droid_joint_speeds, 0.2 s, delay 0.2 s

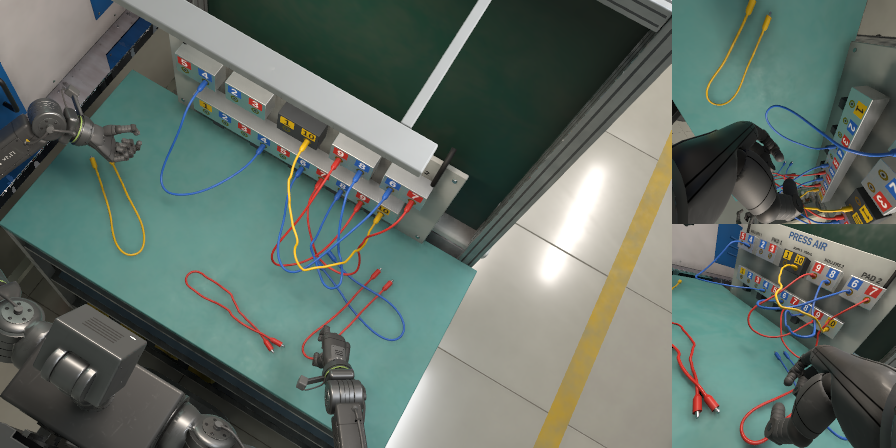R joints 42 103 -62 134 89 -22 18, 386 -288 129, 4 33 -94, 95 29 14, 13, tips 14 21 90, 14 57 92, 5 37 62, -8 34 55, -18 33 50. L joints 57 72 -41 101 -65 65 -25, 547 272 286, 62 -79 -1, 13 10 99, 13, tips 14 -21 90, 14 -58 91, 5 -36 62, -8 -34 56, -18 -33 50. Torso joints 657. Base. Camera 16 -312 1710, 38 8 -92, 49 -86 13

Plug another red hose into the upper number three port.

[0.25, -0.12, -0.61, -0.05, -1.33, 0.12, 1.23, 0.83, 0.000, 0.000, 0.000, 0.000, 0.000, 0.000, 0.000, 0.000, 0.000, 0.000, 0.000, 0.000, 0.000, 0.000, 0.000, -0.01, -0.01, -0.08, 0.35, 0.42, -0.01, 1.21, 0.83, 0.000, 0.000, 0.000, 0.000, 0.000, 0.000, 0.000, 0.000, 0.000, 0.000, 0.000, 0.000, 0.000, 0.000, 0.000, 0.000, 0.000, 0.000, 0.00]
